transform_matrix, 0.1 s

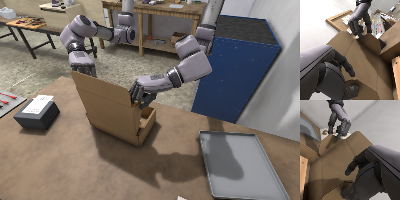R 588 -97 201, 43 30 -85, 35 82 46, 15, tips 14 24 125, 22 66 126, 5 43 74, -11 40 66, -27 38 59. L 586 105 200, 44 -29 -85, -36 81 -46, 9, tips 15 -28 124, 22 -61 123, 5 -43 72, -11 -40 64, -27 -38 58. Base. Camera 892 303 561, -65 -32 -69, -44 90 1
right matrix: -0.834 0.347 0.429 0.588 0.493 0.817 0.298 -0.097 -0.248 0.460 -0.853 0.201; gripper: 0.015; thumb: 0.014 0.024 0.125; index: 0.022 0.066 0.126; middle: 0.005 0.043 0.074; ring: -0.011 0.040 0.066; little: -0.027 0.038 0.059
left matrix: -0.824 -0.363 0.435 0.586 -0.509 0.811 -0.287 0.105 -0.249 -0.458 -0.853 0.200; gripper: 0.009; thumb: 0.015 -0.028 0.124; index: 0.022 -0.061 0.123; middle: 0.005 -0.043 0.072; ring: -0.011 -0.040 0.064; little: -0.027 -0.038 0.058
base: 0.000 0.000 0.000

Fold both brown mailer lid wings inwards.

right matrix: -0.840 0.329 0.432 0.587 0.478 0.826 0.299 -0.094 -0.259 0.457 -0.851 0.199; gripper: 0.003; thumb: 0.015 0.034 0.123; index: 0.021 0.057 0.124; middle: 0.005 0.043 0.071; ring: -0.011 0.040 0.063; little: -0.027 0.038 0.056
left matrix: -0.832 -0.347 0.433 0.584 -0.493 0.821 -0.288 0.103 -0.256 -0.453 -0.854 0.199; gripper: 0.001; thumb: 0.016 -0.036 0.122; index: 0.022 -0.058 0.122; middle: 0.005 -0.043 0.069; ring: -0.011 -0.040 0.061; little: -0.027 -0.038 0.056
